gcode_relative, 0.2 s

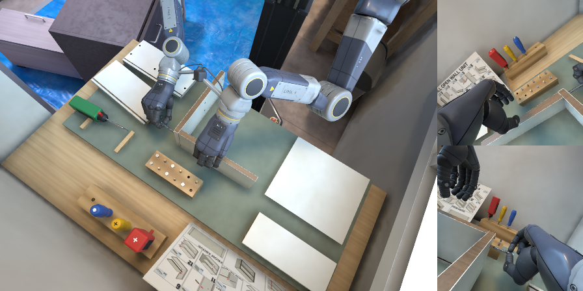R 502 -202 113, 55 23 -80, 84 -16 53, 0, tips 18 36 106, 19 52 108, 7 44 67, -10 42 60, -22 41 54. L 542 -34 194, 0 0 -100, -98 19 0, 33, tips 15 -23 124, 21 -71 125, 4 -71 125, -13 -71 122, -27 -74 109. Base. Camera 762 39 840, -35 -7 -93, -38 92 7

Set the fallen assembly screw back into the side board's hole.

T1 G91 G1 X0.0 Y1.4 Z1.2 A0.5 B-0.2 C0.3 S0.2
T2 G91 G1 X0.0 Y0.0 Z0.0 A0.0 B0.0 C0.0 S33.5
